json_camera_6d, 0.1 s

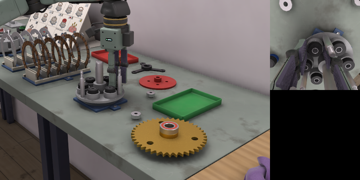R -53 -32 1013, -1 93 38, -36 35 -86, 33. Base. Camera 417, 1 -93 -38
{"arm": {"position": [-0.053, -0.032, 1.013], "rotation": [0.933, 0.146, -0.330, -0.361, 0.349, -0.865], "gripper": 0.033}, "base": [0.000, 0.000, 0.000]}

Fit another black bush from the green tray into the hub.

{"arm": {"position": [-0.053, -0.038, 1.011], "rotation": [0.933, 0.147, -0.330, -0.361, 0.349, -0.865], "gripper": 0.041}, "base": [0.000, 0.000, 0.000]}
